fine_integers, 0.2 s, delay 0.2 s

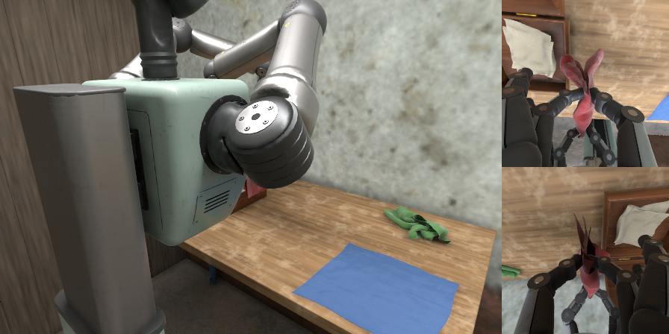R 447 148 204, 32 -1 -95, 1 100 -1, 0, tips 0 -11 144, 23 78 145, 0 6 144, -23 77 145. L 544 152 208, -11 0 -99, 0 -100 0, 0, tips 0 11 143, 23 -77 146, 0 -7 144, -23 -84 143. Base. Camera -295 -513 520, 72 62 -32, 65 -76 -2
44694,14842,20368,82,28177,-99,0,0,-1135,14415,2303,7756,14506,0,583,14387,-2303,7728,14524,54400,15247,20835,-31328,38,1672,38,0,1138,14319,2303,-7742,14550,0,-670,14351,-2303,-8380,14322,0,0,0

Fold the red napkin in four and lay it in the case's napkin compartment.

44705,14737,20408,77,28171,-95,0,0,-388,14064,2303,7796,14557,0,-255,14030,-2303,7715,14553,54526,15140,20970,-31330,33,1669,0,0,-498,13498,2303,-7733,14557,0,1645,13040,-2303,-8929,13965,3,5,-1
